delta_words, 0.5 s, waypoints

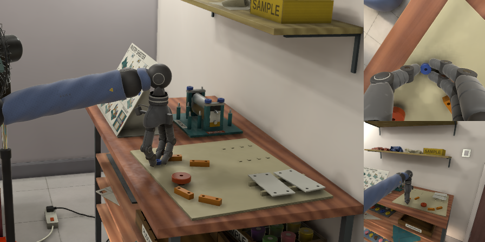R -54 674 1732, 0 100 0, 57 0 82, 16, tips 0 -20 177, 15 19 178, -15 19 179. Base. Camera 1464, 1 30 95, 100 -4 0

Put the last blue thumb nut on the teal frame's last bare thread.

R down 1 tipaway 0 close 16t500510496i500493497m500492497 B500500500
